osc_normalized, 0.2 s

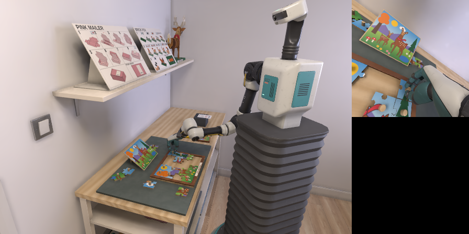R 401 -374 49, 0 -1 -100, 66 -75 0, 4, tips 14 37 124, 24 55 125, 6 57 126, -10 41 59, -21 41 54. Base. Camera 784 775 742, -31 -88 -36, -95 32 1

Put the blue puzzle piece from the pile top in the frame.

[-0.004, -0.001, -0.011, 0.000, 0.000, 0.000, 1.00, 0.000, 0.000, 0.000, 0.000, 0.000, 0.000, 0.000, 0.000, 0.000, 0.000, 0.000, 0.000, 0.000, 0.000, 0.000, 0.000, 0.000, 0.000]
